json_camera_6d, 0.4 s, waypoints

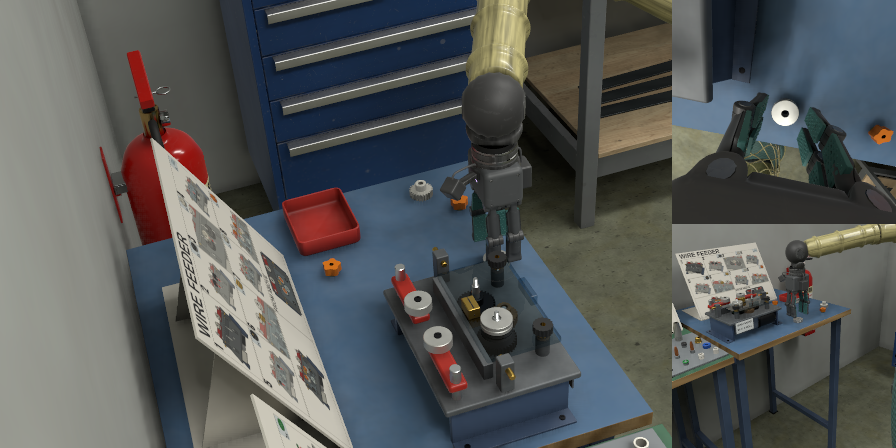R 235 24 1507, 11 79 60, -21 -58 79, 51. Camera 1009, -11 -79 -61
{"arm": {"position": [0.235, 0.024, 1.507], "rotation": [-0.972, 0.213, -0.103, -0.210, -0.576, 0.790], "gripper": 0.051}}

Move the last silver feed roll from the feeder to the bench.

{"arm": {"position": [0.219, -0.031, 1.411], "rotation": [-0.987, 0.013, 0.163, 0.120, -0.618, 0.777], "gripper": 0.054}}
